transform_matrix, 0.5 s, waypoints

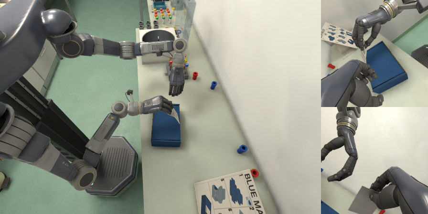R 516 85 207, 75 14 -64, 63 13 76, 0, tips 15 42 123, 21 51 125, 4 53 124, -12 45 120, -28 51 109. L 524 225 178, -12 6 -99, -4 100 7, 41, tips 15 -19 124, 21 -75 125, 4 -75 125, -13 -75 122, -27 -78 109. Base. Camera 499 -353 838, -3 57 -82, 100 5 0
right matrix: -0.192 0.632 0.751 0.516 0.981 0.126 0.144 0.085 -0.004 0.764 -0.645 0.207; gripper: 0.000; thumb: 0.015 0.042 0.123; index: 0.021 0.051 0.125; middle: 0.004 0.053 0.124; ring: -0.012 0.045 0.120; little: -0.028 0.051 0.109
left matrix: -0.991 -0.043 -0.125 0.524 -0.051 0.997 0.059 0.225 0.122 0.065 -0.990 0.178; gripper: 0.041; thumb: 0.015 -0.019 0.124; index: 0.021 -0.075 0.125; middle: 0.004 -0.075 0.125; ring: -0.013 -0.075 0.122; little: -0.027 -0.078 0.109
base: 0.000 0.000 0.000

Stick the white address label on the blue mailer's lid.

right matrix: -0.193 0.634 0.749 0.517 0.981 0.126 0.146 0.083 -0.002 0.763 -0.646 0.206; thumb: 0.017 0.063 0.114; index: 0.019 0.031 0.115; middle: 0.004 0.044 0.120
left matrix: -0.991 -0.043 -0.126 0.524 -0.050 0.997 0.060 0.224 0.123 0.066 -0.990 0.178; index: 0.021 -0.074 0.125; middle: 0.004 -0.076 0.126
